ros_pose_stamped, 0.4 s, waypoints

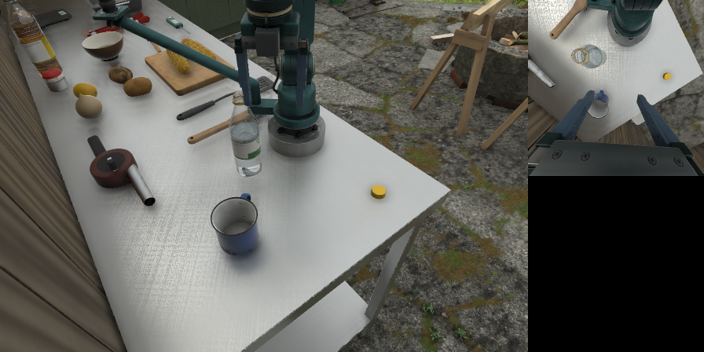R 189 -21 247, -2 -1 -100, -2 100 -1, 80. Camera 670 66 565, -67 -16 -72, -17 98 -7
pose: {position: {x: 0.1891, y: -0.0213, z: 0.2468}, orientation: {x: 0.010, y: -1.000, z: 0.006, w: 0.011}}
gripper: {position: 0.0800}

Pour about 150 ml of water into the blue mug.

pose: {position: {x: 0.1819, y: -0.0251, z: 0.2149}, orientation: {x: 0.094, y: -0.988, z: 0.060, w: 0.107}}
